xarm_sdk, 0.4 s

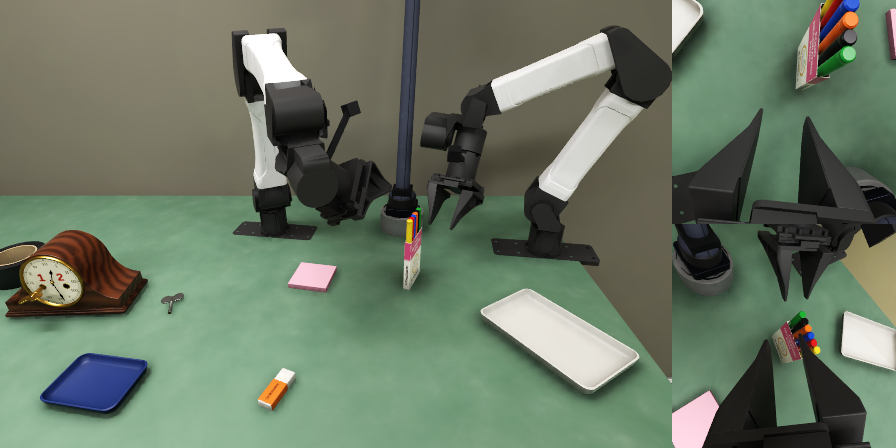R 211 -21 187, -46 60 -65, 41 80 45, 28. L 149 88 98, 48 -18 -86, -36 -93 0, 40. Camera 871 71 464, -86 -23 -46, -23 97 -5
right.set_servo_cartesian([211.4, -21.3, 187.5, 145.4, -37.9, 176.0])
right.set_gripper_position(321)
left.set_servo_cartesian([149.4, 88.4, 98.2, 179.7, -30.7, -20.7])
left.set_gripper_position(453)

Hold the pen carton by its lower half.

right.set_servo_cartesian([209.1, -16.5, 190.9, 144.9, -38.8, 176.4])
left.set_servo_cartesian([147.1, 76.4, 93.6, 181.6, -31.1, -25.5])
